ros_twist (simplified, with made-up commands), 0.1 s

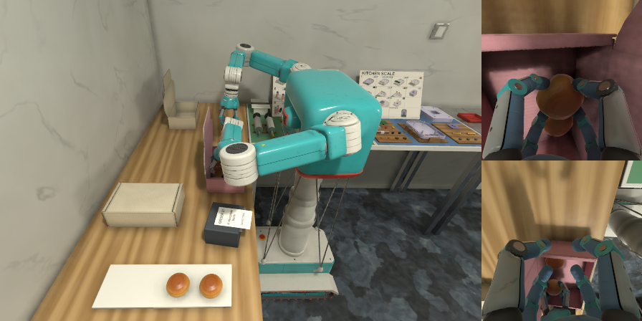R 384 -154 167, 10 6 -99, -72 70 -3, 40, tips 0 -27 124, 27 0 123, 0 26 123, -27 0 123. L 420 78 57, 26 -2 -97, 71 68 18, 43, tips 0 27 124, 29 0 123, 0 -29 123, -28 0 123. Base. Camera 369 881 692, -4 -81 -59, -100 3 3

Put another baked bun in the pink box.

right_twist: {linear: {x: 0.000, y: 0.000, z: 0.000}, angular: {x: 0.00, y: 0.00, z: 0.00}}
right_gripper: {position: 0.040}
right_thumb: {thumb_x: 0.000, thumb_y: 0.000, thumb_z: 0.000}
right_index: {index_x: 0.000, index_y: 0.000, index_z: 0.000}
right_middle: {middle_x: 0.000, middle_y: 0.000, middle_z: 0.000}
right_ring: {ring_x: 0.000, ring_y: 0.000, ring_z: 0.000}
left_twist: {linear: {x: 0.007, y: 0.000, z: -0.095}, angular: {x: 0.00, y: -0.05, z: 0.01}}
left_gripper: {position: 0.041}
left_thumb: {thumb_x: 0.000, thumb_y: 0.000, thumb_z: 0.000}
left_index: {index_x: 0.000, index_y: 0.000, index_z: 0.000}
left_middle: {middle_x: 0.000, middle_y: 0.000, middle_z: 0.000}
left_ring: {ring_x: 0.000, ring_y: 0.000, ring_z: 0.000}
cmd_vel: {linear: {x: 0.000, y: 0.000}, angular: {z: 0.00}}
